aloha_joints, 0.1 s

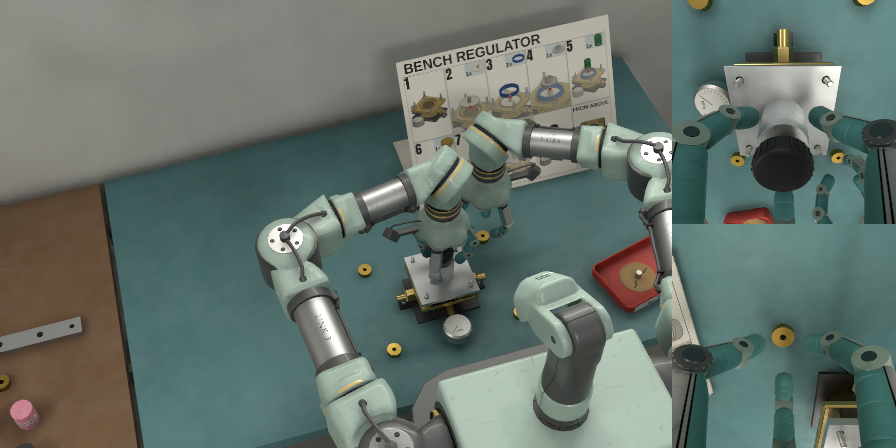R joints 93 22 -101 78 -115 96 56, 577 -117 52, 0 0 -100, -87 50 0, 38, tips 0 -27 146, 23 13 146, -23 14 146. L joints 92 13 -89 94 -125 112 74, 481 0 105, 0 0 -100, 87 49 0, 50, tips 0 33 147, 28 -17 147, -29 -17 147. Torso joints 297. Base. Camera -473 340 1523, 61 -10 -79, -26 -96 -7
[1.606, 0.227, -1.547, 1.644, -2.180, 1.954, 1.296, 0.35, 0.000, 0.033, 0.147, 0.028, -0.017, 0.147, -0.029, -0.017, 0.147, 1.623, 0.383, -1.765, 1.360, -2.001, 1.682, 0.976, 0.27, 0.000, -0.027, 0.146, 0.023, 0.013, 0.146, -0.023, 0.014, 0.146, 0.297, 0.000, 0.000, 0.000]

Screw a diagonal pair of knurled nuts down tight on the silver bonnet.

[1.628, 0.228, -1.539, 1.646, -2.166, 1.970, 1.289, 0.37, 0.000, 0.034, 0.147, 0.030, -0.017, 0.147, -0.029, -0.017, 0.147, 1.623, 0.383, -1.765, 1.360, -2.001, 1.682, 0.976, 0.26, 0.000, -0.027, 0.146, 0.023, 0.013, 0.146, -0.023, 0.014, 0.146, 0.297, 0.000, 0.000, 0.000]
